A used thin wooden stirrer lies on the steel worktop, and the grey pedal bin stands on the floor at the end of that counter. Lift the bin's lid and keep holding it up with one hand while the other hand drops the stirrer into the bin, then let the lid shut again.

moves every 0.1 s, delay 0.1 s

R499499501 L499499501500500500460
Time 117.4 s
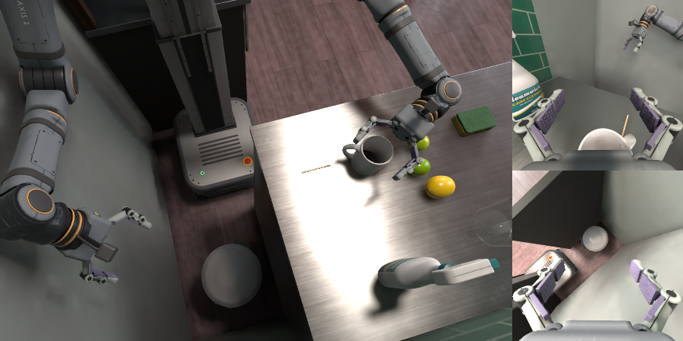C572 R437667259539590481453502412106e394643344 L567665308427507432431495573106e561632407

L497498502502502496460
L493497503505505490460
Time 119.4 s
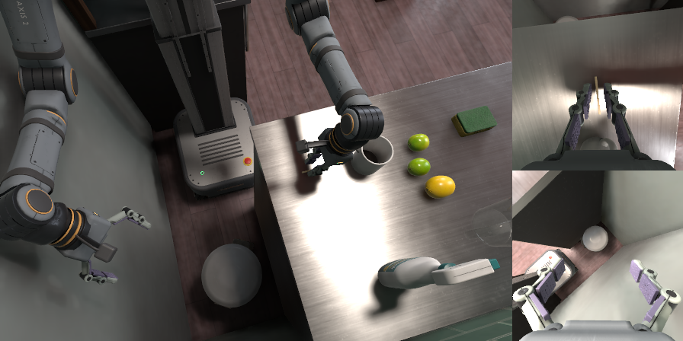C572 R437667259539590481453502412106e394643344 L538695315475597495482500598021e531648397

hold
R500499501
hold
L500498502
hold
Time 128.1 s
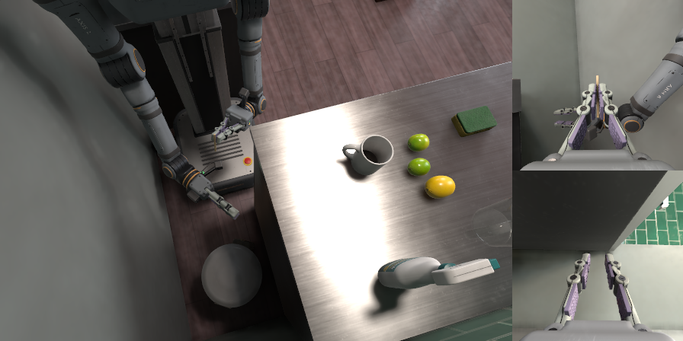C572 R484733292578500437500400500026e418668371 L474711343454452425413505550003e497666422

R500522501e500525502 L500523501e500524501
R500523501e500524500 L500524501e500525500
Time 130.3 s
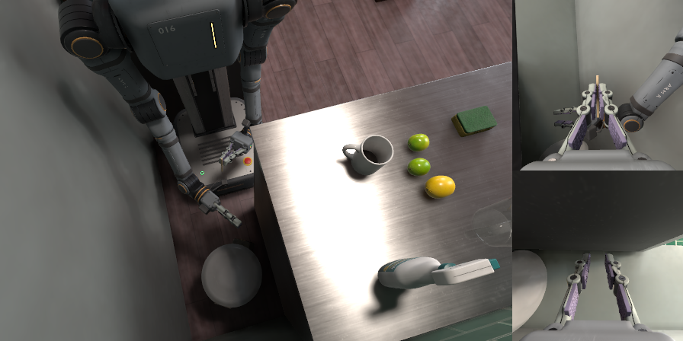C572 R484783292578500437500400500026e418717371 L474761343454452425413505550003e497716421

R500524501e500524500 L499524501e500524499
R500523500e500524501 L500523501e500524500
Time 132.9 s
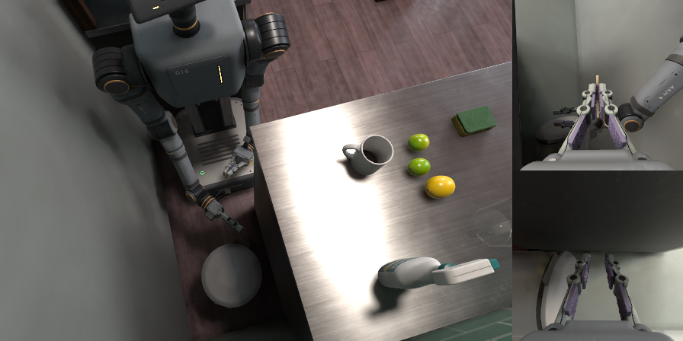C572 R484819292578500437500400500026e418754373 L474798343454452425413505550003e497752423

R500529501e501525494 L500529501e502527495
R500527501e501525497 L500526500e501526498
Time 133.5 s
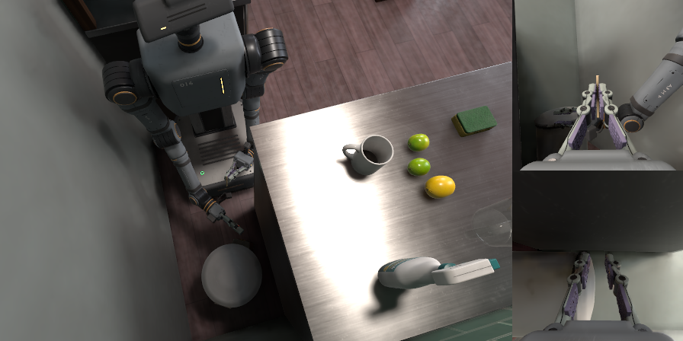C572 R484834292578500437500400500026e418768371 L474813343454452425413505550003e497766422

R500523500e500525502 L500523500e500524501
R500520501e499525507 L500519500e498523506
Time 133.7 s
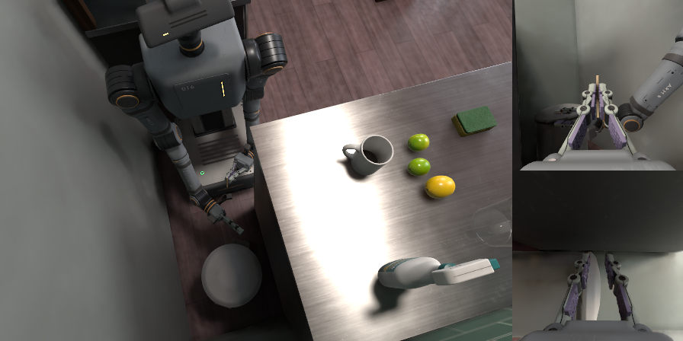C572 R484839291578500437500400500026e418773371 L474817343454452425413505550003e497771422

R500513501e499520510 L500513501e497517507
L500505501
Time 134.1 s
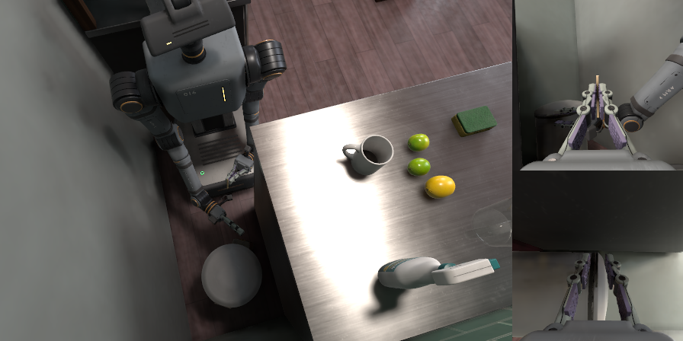C572 R484843292578500437500400500026e418780374 L474821343454452425413505550003e496777424

hold
hold
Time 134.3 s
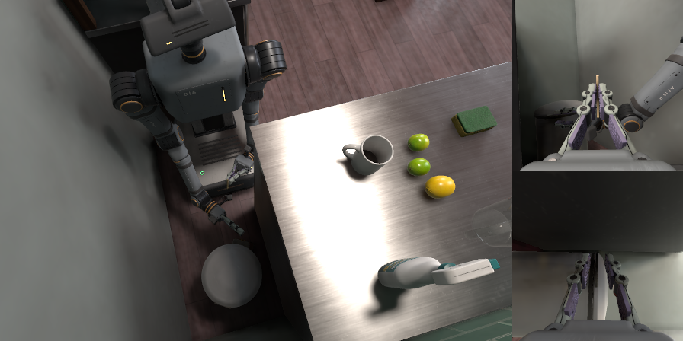C572 R484843292578500437500400500026e418780374 L474821343454452425413505550003e496777424

R498499495
R496499489
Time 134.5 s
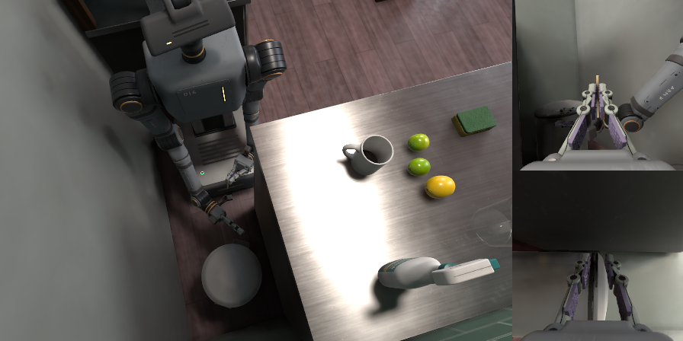C572 R484843292578500437500400500026e418780374 L474821343454452425413505550003e496777424

R494499484
R494500483500500500474
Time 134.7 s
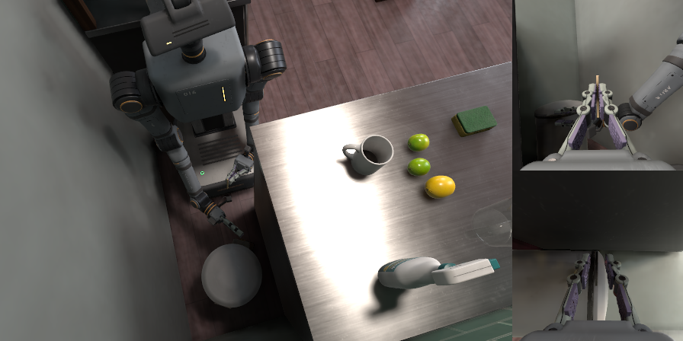C572 R483843289578500437500400500026e418780372 L474822343454452425413505550003e496777424

R494500485
R495500488
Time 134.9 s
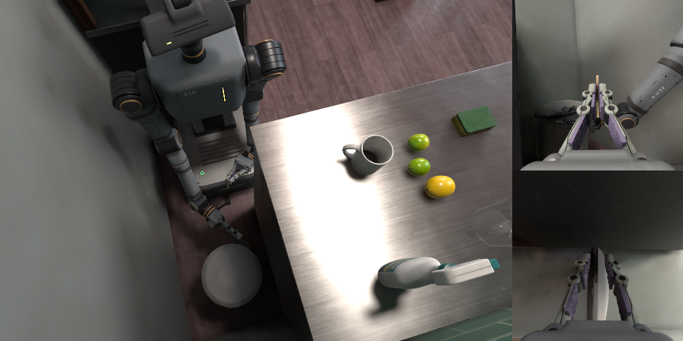C572 R482843286578500437500400500024e417780369 L474822343454452425413505550003e496777424

hold
hold
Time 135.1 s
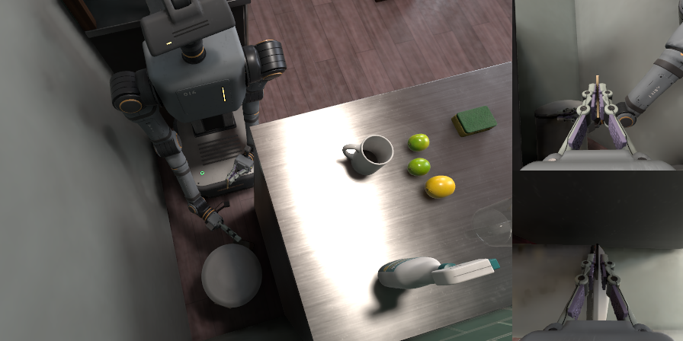C572 R481843284578500437500400500005e417779366 L474822343454452425413505550003e496777424

R500499498500501500500
hold
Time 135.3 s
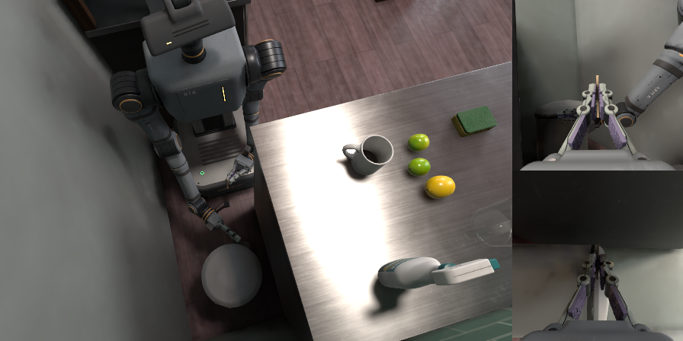C572 R481843284578500437500400500005e417779366 L474822343454452425413505550003e496777424

hold
hold
R498498505500499500500
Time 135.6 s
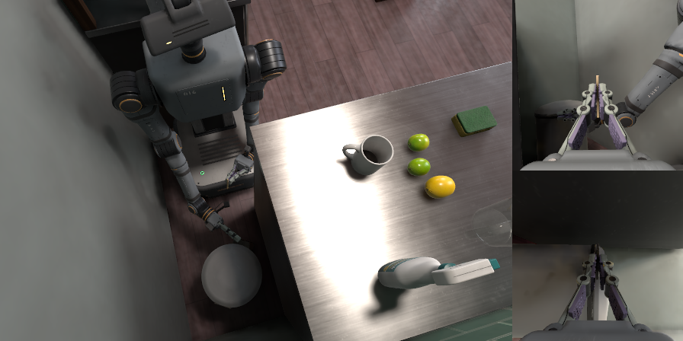C572 R481843284578500437500400500004e417779366 L474822343454452425413505550003e496777424

R495498513500497500500
R492498526500494500500
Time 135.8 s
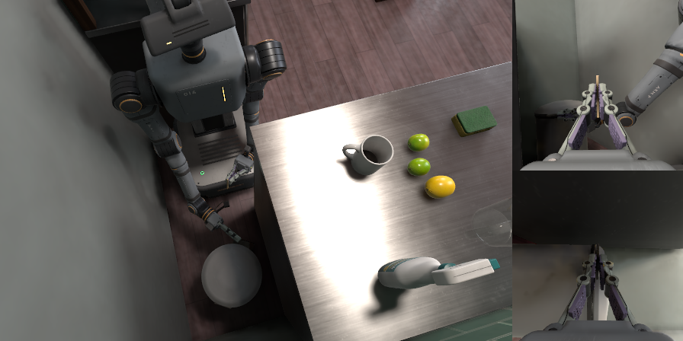C572 R481843284578500437500400500004e417779366 L474822343454452425413505550003e496777424

R489499538500492500500
R487499545499491500500
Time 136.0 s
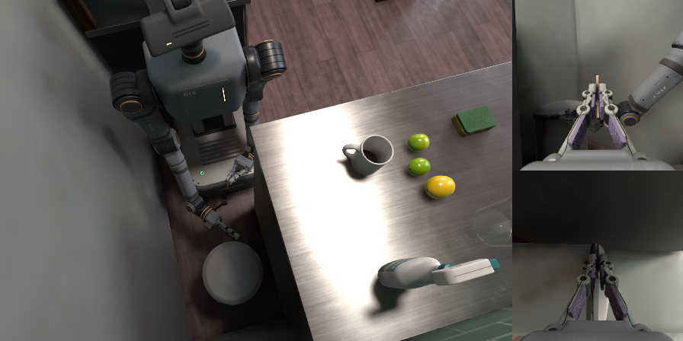C572 R479843289581501441500400499004e415780369 L474822343454452425413505550003e496777424

R487499546499491499500
R487499545499492499500
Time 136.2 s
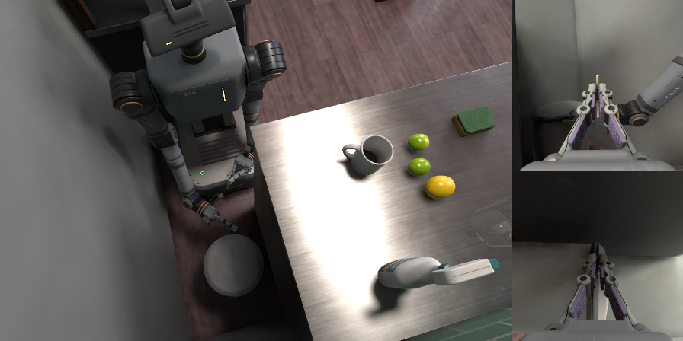C572 R477843296584501446501400500004e412781375 L474822343454452425413505550003e496777424

R488499545500492499500
R488499545500493500500
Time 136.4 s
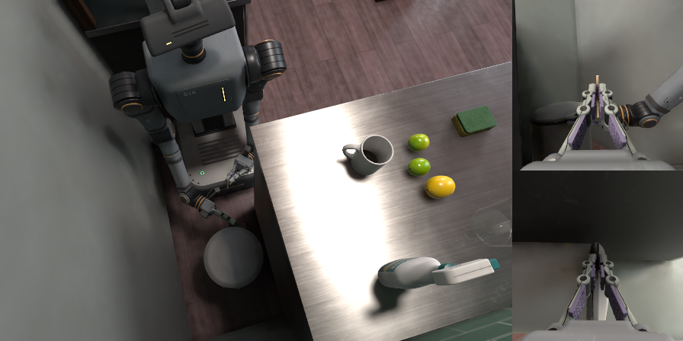C572 R475843304587500450500400500004e409781381 L474822343454452425413505550003e496777424

R488499544500493500500
R488500542499494499500
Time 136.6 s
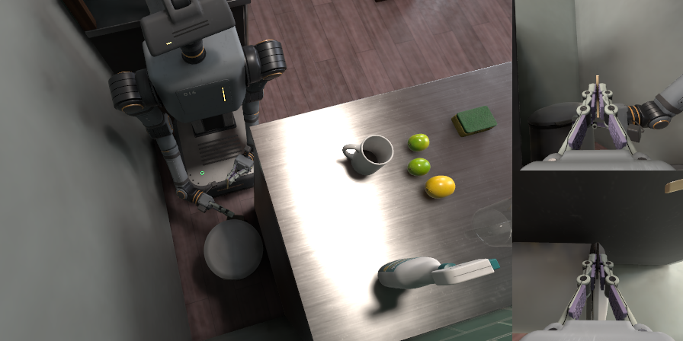C572 R473843312589501454500400499004e407780386 L474822343454452425413505550003e496777424

R489499540499494499500
R491499534500495499500
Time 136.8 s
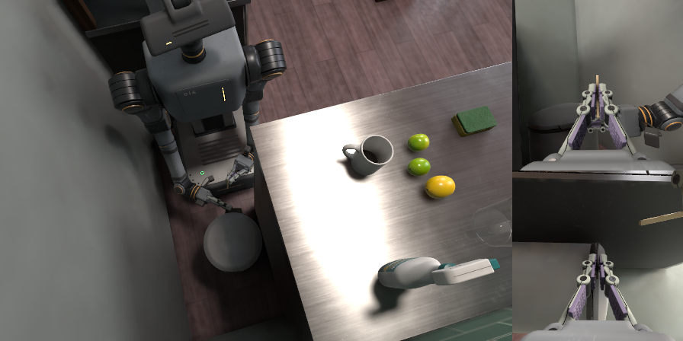C572 R470843319591500458500400500004e405780391 L474822343454452425413505550003e496777424

R493497526
R496489514504498500500
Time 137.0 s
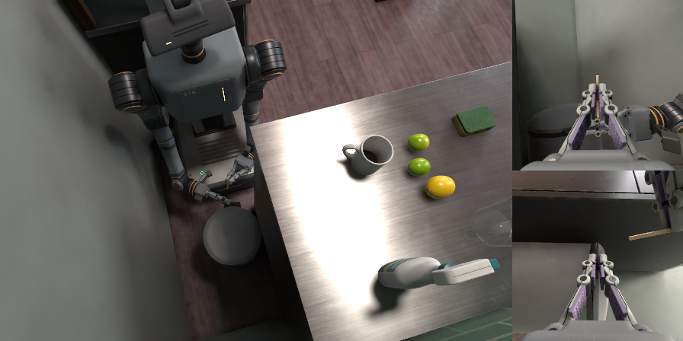C572 R469843325592500460500400500004e403779394 L474822343454452425413505550003e496777424

R499477504509499500500
R500463496515500500500
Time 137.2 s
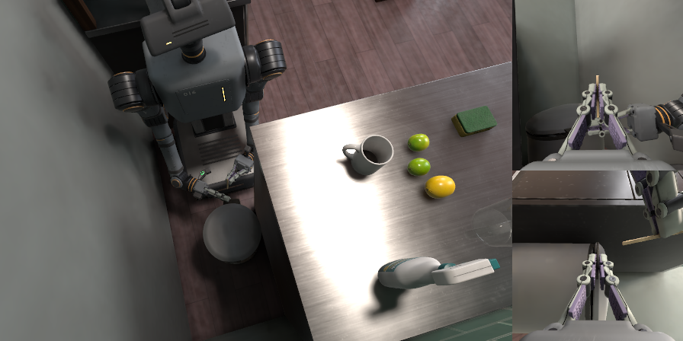C572 R468841327592502461500400496004e402778397 L474822343454452425413505550003e496777424

R500453493519500499500
R500449489520500499500
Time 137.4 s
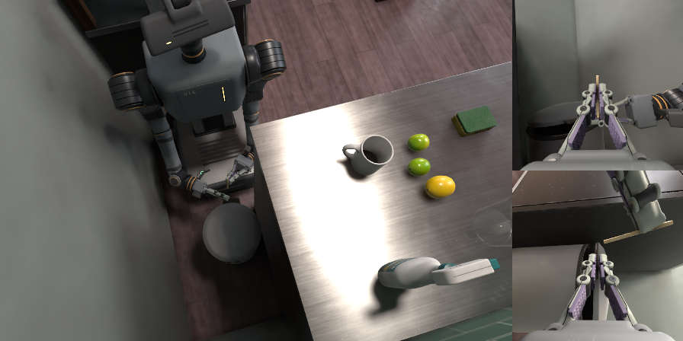C572 R468834326592506462501401486004e400776403 L474822343454452425413505550003e496777424

R500448485521500498500
R500450482521500498500
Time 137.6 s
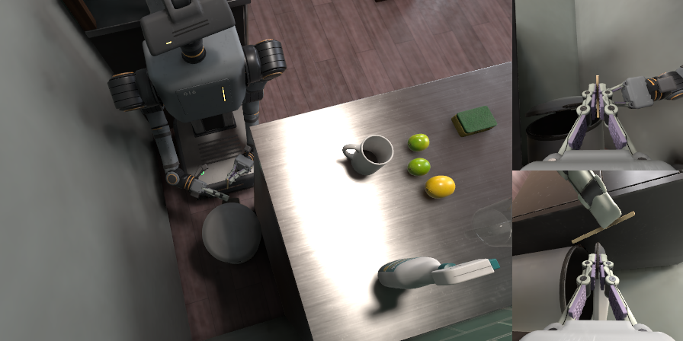C572 R468827325592511463501403475004e398773409 L474822343454452425413505550003e496777424

R500451478521501498500 L500501499500501500500
R500453475520501499500 L503506495502504499500
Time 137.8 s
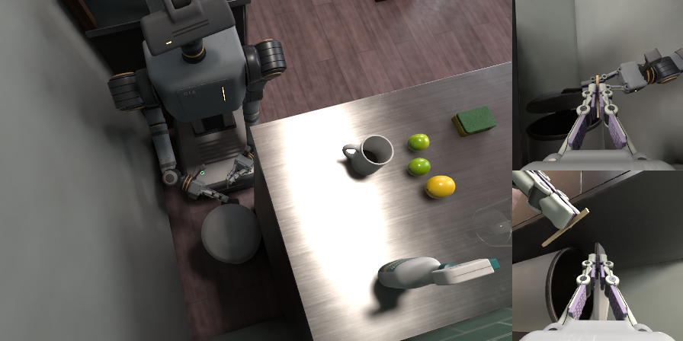C572 R468818322592515465501407462004e397772411 L474822343454452425413505550003e496777424

R499455472521501499500 L505511488503508498500
R499457469521500499500 L500516479506511498500
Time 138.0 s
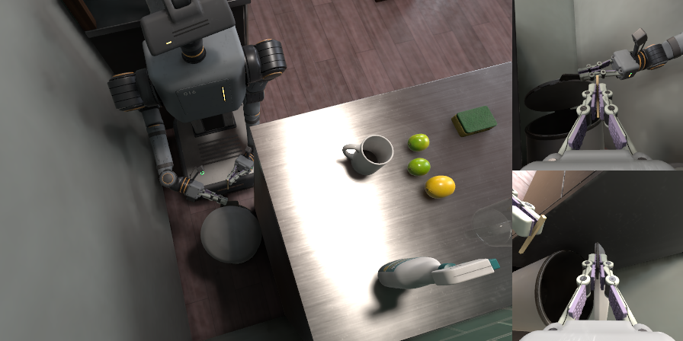C572 R468808317592521468501415447004e395772410 L474823342452453426415505552003e497778423

R500460466521501498500 L493518470508512499500
R500462463521501498500 L487514463509508500500
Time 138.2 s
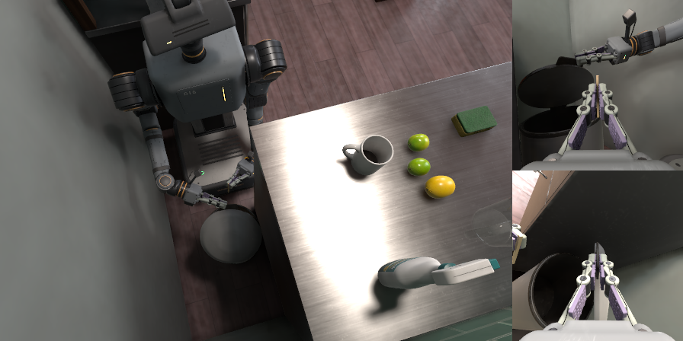C572 R468800311592526471502424436004e392774406 L474826338446456428419504558003e500779418

R500465461520501498500 L486508459508504500500
R499470462519501499500 L489503457508499499500
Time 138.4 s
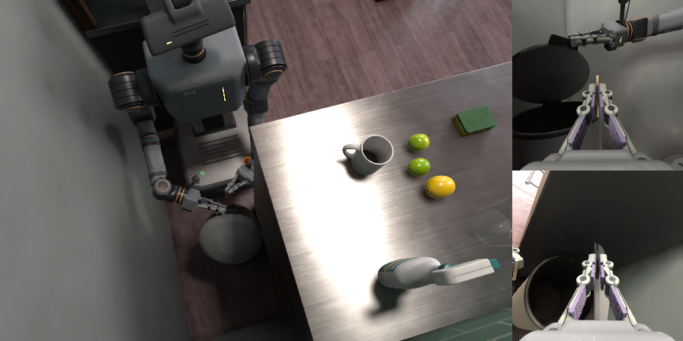C572 R469793304592530475501433426004e390776398 L472828331443459429422500563003e502780411

R498476465517502499500 L493500457507497499500
R498482471514502499500 L496502467506497500500
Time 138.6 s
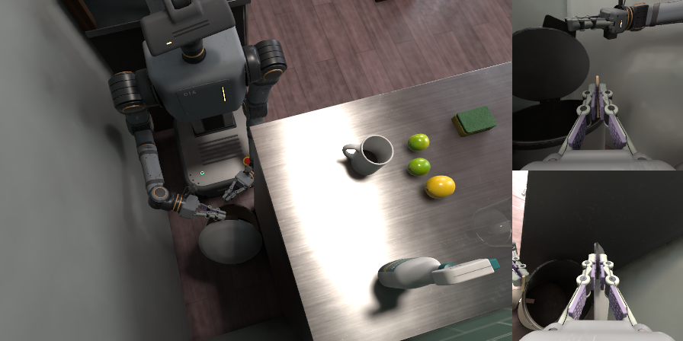C572 R469789299592532478502441420004e389778388 L470829325443462427422498563003e501780406

R498487477510502499500 L498505480
R499493486506501499500 L498509492
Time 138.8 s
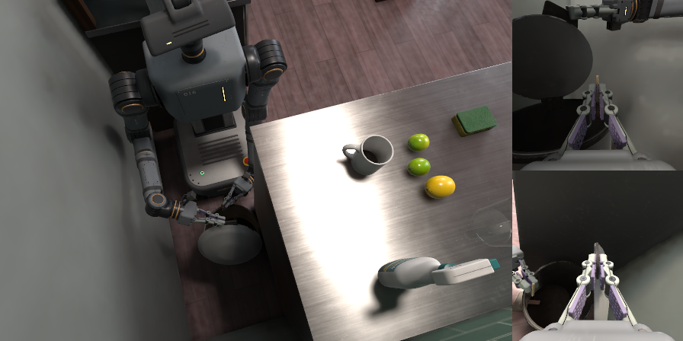C572 R469786293592534481501449414004e388779380 L470829318444465425421496561003e500780403

L498509497
L499508499500499500500
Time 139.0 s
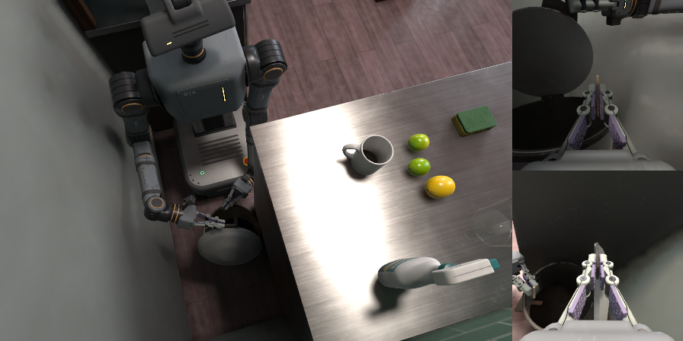C572 R469784290592535482501453412004e389779375 L469831316445466424420495560003e501780399

L499506499
L500504500
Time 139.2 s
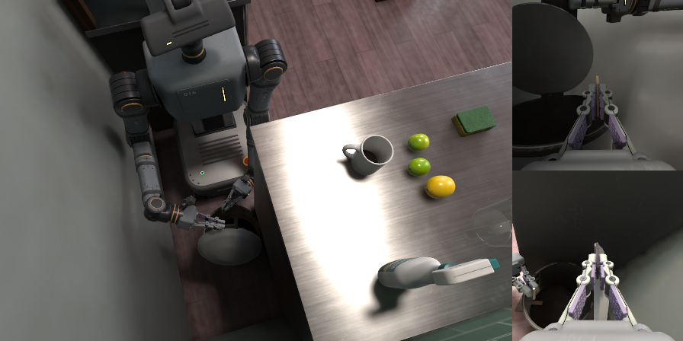C572 R469784290592535482501453412004e389779375 L469833315445466424420495560003e502780396

L500503500
hold
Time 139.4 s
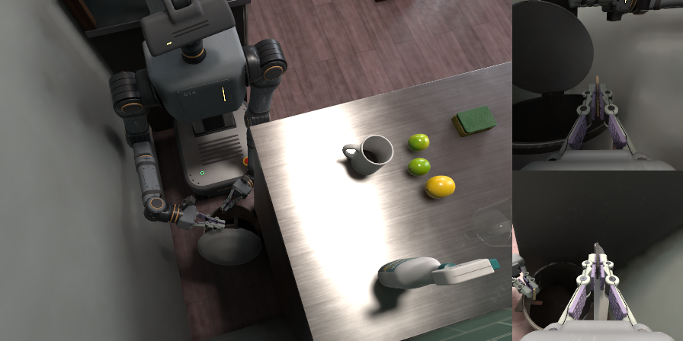C572 R469784290592535482501453412004e389779375 L469834315446466423420495560003e503779393

hold
hold
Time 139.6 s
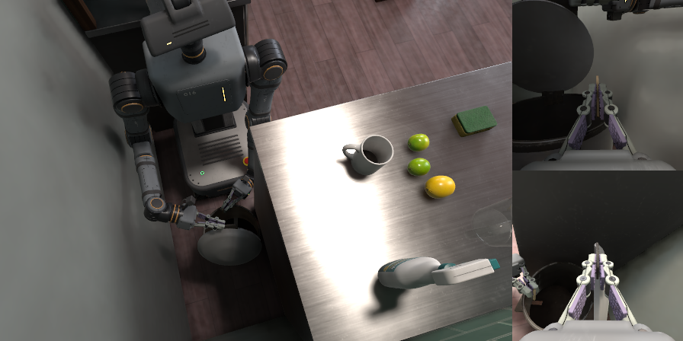C572 R469784290592535482501453412004e389779375 L469834315445466424420495560003e503779391

hold
L499499500500500499515
hold
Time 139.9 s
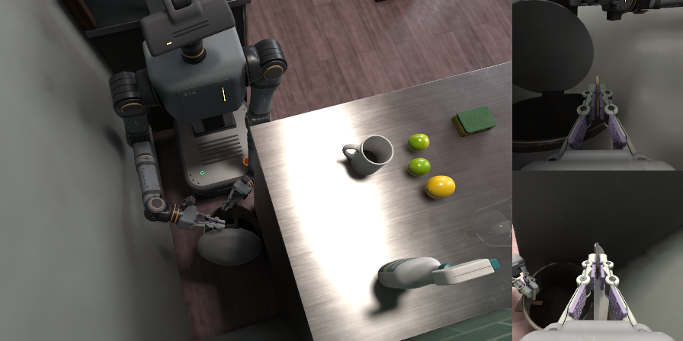C572 R469784290592535482501453412004e389779375 L469834315445466424420495560003e503779391

L500499501500500500500
hold
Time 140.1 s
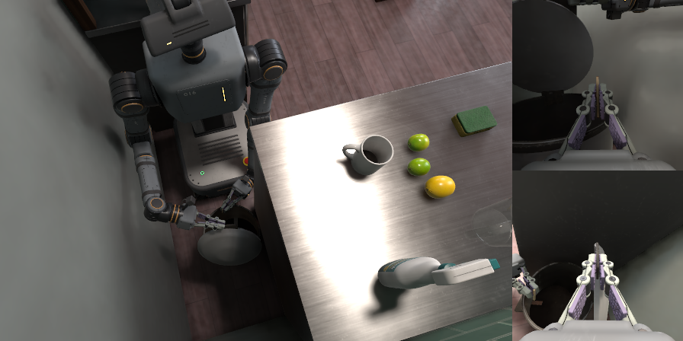C572 R469784290592535482501453412004e389779375 L469834315445466424420495560004e503779392

hold
hold
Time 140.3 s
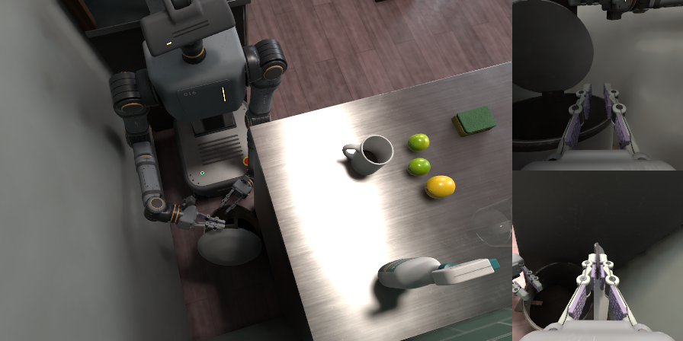C572 R469784290592535482501453412004e389779375 L469834315445466423420495560021e503779391

hold
hold
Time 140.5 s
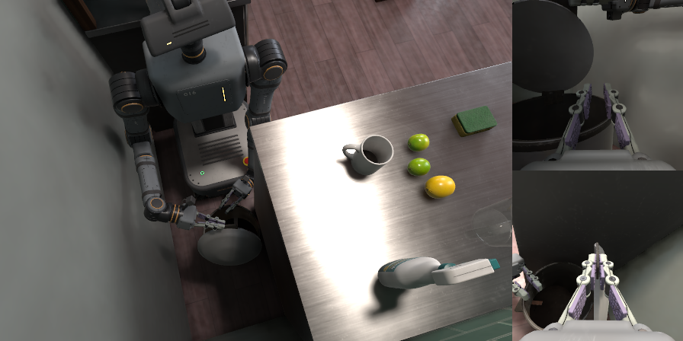C572 R469784290592535482501453412004e389779375 L469834315445466424420495560021e503779391

hold
hold
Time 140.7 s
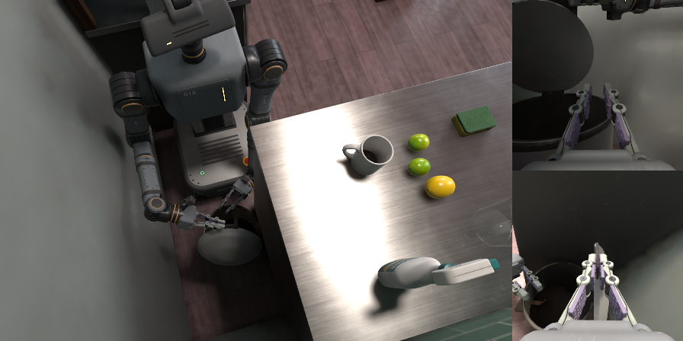C572 R469784290592535482501453412004e389779375 L469834315445466424420495560021e503779391

L499499500
hold
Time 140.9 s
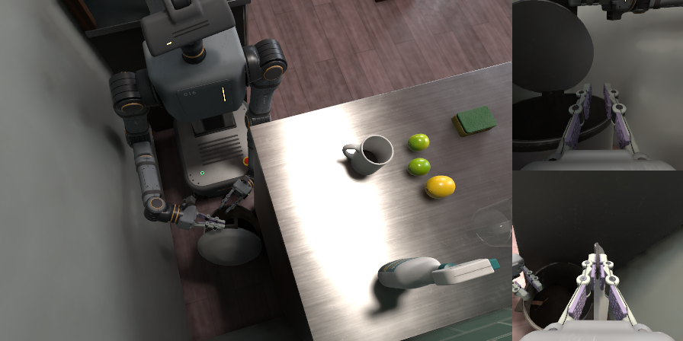C572 R469784290592535482501453412004e389779375 L469834315445466424420495560021e503779391

hold
L500499500
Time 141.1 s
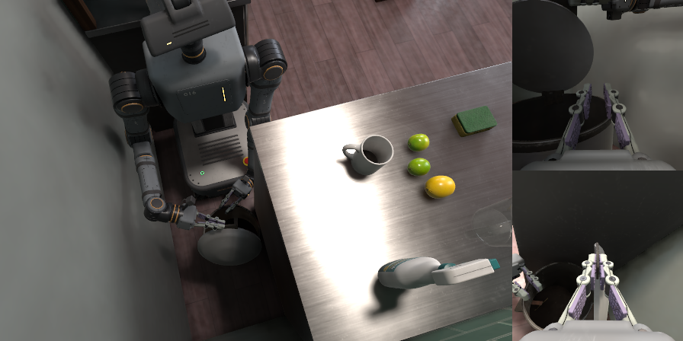C572 R469784290592535482501453412004e389779375 L469834315445466424420495560021e503779391

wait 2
R497505511496501499500 L501500510499501499500
R497512522491501498500 L501501520499502498500
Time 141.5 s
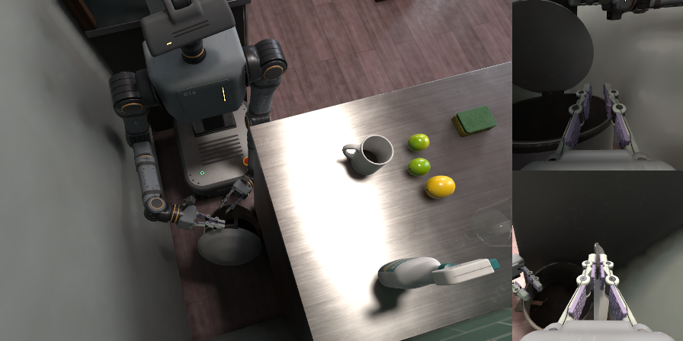C572 R469784290592534482501453412004e389779375 L469834315445466424420495560021e503779391

R497520533485500498500 L503502532498504497500
R498526539483500499500 L505502537497504497500
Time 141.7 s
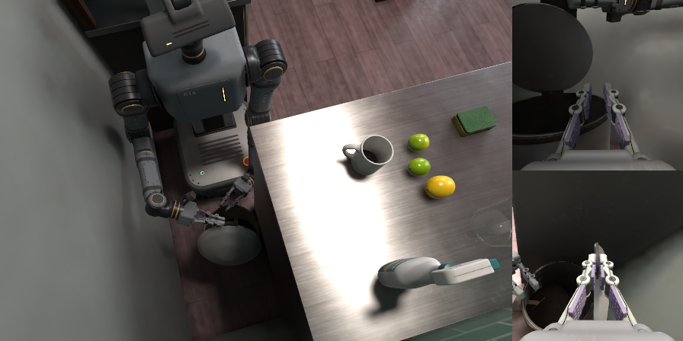C572 R468785293592533480500448415004e388779380 L469834318444466424420496560021e503780394

R499531540481500499500 L509496536495501499500
R499534540480500500500 L511488532494498500500
